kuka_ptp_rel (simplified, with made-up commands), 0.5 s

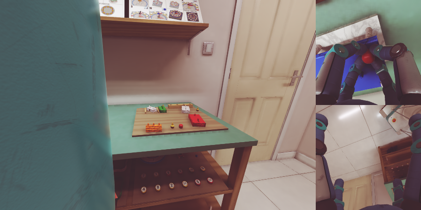R joints 20 146 6 99 -30 102 106, 273 -392 1246, 0 0 -100, 0 100 0, 126, tips 0 -73 123, 72 0 123, 0 72 123, -72 0 123. L joints 86 144 -127 66 120 -71 -70, -50 798 915, 0 -1 -100, -100 -2 0, 10, tips 0 12 122, 12 0 122, 0 -12 122, -12 0 121. Torso joints 397. Base. Head 60 16. Camera 124 79 1036, 49 83 -27, 86 -51 0

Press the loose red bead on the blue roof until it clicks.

R: PTP_REL {A1 0.20, A2 -0.26, A3 -0.26, A4 -0.02, A5 -0.20, A6 0.08, A7 -0.12}
L: PTP_REL {A1 -1.12, A2 0.68, A3 1.51, A4 0.97, A5 -0.36, A6 0.02, A7 0.49}
L: GRIP(0.0)
